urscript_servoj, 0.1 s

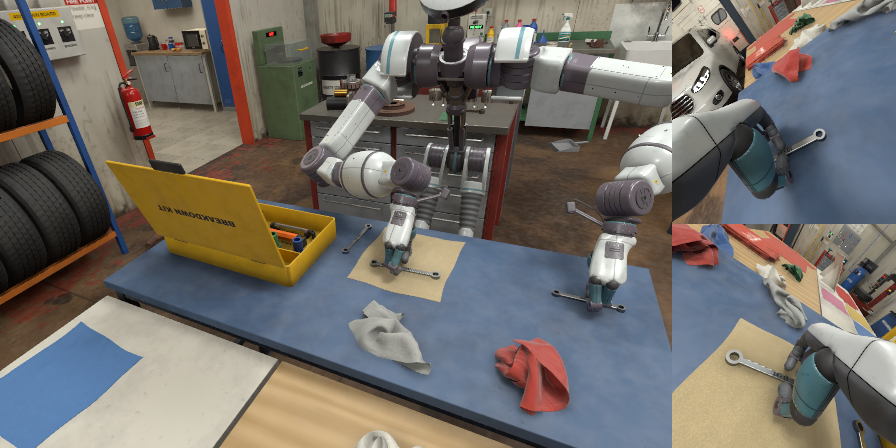R joints 75 23 -63 104 21 -92 67, 733 28 8, 0 1 -100, 100 -9 0, 13, tips 24 35 133, 26 81 135, 8 55 93. L joints 99 77 -95 105 53 -42 47, 698 479 -1, 0 0 -100, -100 -3 0, 1, tips 25 -42 133, 27 -71 135, 9 -56 78. Torso joints 456. Base. Camera 1564 294 668, -76 -41 -51, -44 89 -7
servoj([1.3168, 0.4050, -1.0927, 1.8228, 0.3689, -1.6070, 1.1668]) # right
rq_move(228) # right
set_thumb([0.024, 0.035, 0.133]) # right
set_index([0.026, 0.081, 0.135]) # right
set_middle([0.008, 0.055, 0.093]) # right
servoj([1.7326, 1.3492, -1.6497, 1.8338, 0.9224, -0.7292, 0.8197]) # left
rq_move(254) # left
set_thumb([0.025, -0.042, 0.133]) # left
set_index([0.027, -0.071, 0.135]) # left
set_middle([0.009, -0.056, 0.078]) # left
set_torso([0.456])
set_base([0.000, 0.000, 0.0000])

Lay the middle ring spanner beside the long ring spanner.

servoj([1.3298, 0.4207, -1.0775, 1.8476, 0.4002, -1.6077, 1.1304]) # right
rq_move(227) # right
set_index([0.026, 0.082, 0.135]) # right
servoj([1.7318, 1.3476, -1.6504, 1.8321, 0.9214, -0.7294, 0.8202]) # left
set_thumb([0.025, -0.046, 0.132]) # left
set_index([0.027, -0.067, 0.134]) # left
set_middle([0.009, -0.055, 0.079]) # left
set_base([0.000, 0.000, -0.0002])
